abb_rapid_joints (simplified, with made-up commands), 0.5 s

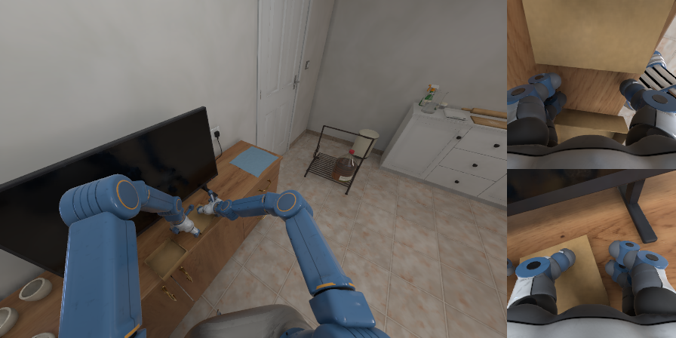R joints 8 89 33 71 3 -15 33, 653 141 46, 62 58 -53, 56 -80 -22, 40, tips 0 -32 116, 15 30 117, -15 30 117. L joints 3 57 -12 92 -16 25 67, 527 230 33, 8 -4 -100, -46 -89 0, 72, tips 0 48 116, 15 -47 117, -15 -46 117. Torso joints 173. Camera 64 -14 777, 75 -12 -65, -16 -99 0
T_ROB_R: MoveAbsJ [7.9,89.4,33.4,71.0,3.2,-14.6,32.6], v10, fine, tool0;
T_ROB_R: g_MoveTo 39.8;
T_ROB_R: Set_thumb [0.0,-32.1,115.5];
T_ROB_R: Set_index [15.3,30.3,117.4];
T_ROB_R: Set_middle [-15.3,30.3,117.4];
T_ROB_L: MoveAbsJ [3.3,57.1,-12.1,91.9,-16.2,24.7,66.8], v10, fine, tool0;
T_ROB_L: g_MoveTo 72.0;
T_ROB_L: Set_thumb [0.0,47.9,116.2];
T_ROB_L: Set_index [15.2,-46.9,117.4];
T_ROB_L: Set_middle [-15.2,-46.5,117.2];
Set_torso [173.1];

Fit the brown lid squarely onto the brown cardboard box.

T_ROB_R: MoveAbsJ [8.3,90.6,33.9,69.9,2.1,-13.8,32.3], v20, fine, tool0;
T_ROB_R: g_MoveTo 40.6;
T_ROB_R: Set_thumb [0.0,-32.3,115.6];
T_ROB_R: Set_index [15.3,31.0,117.5];
T_ROB_R: Set_middle [-15.3,31.0,117.5];
T_ROB_L: MoveAbsJ [3.5,58.1,-12.1,91.4,-16.2,24.1,66.8], v20, fine, tool0;
T_ROB_L: g_MoveTo 72.2;
T_ROB_L: Set_thumb [0.0,48.2,116.2];
T_ROB_L: Set_index [15.2,-47.2,117.4];
T_ROB_L: Set_middle [-14.7,-46.2,117.2];
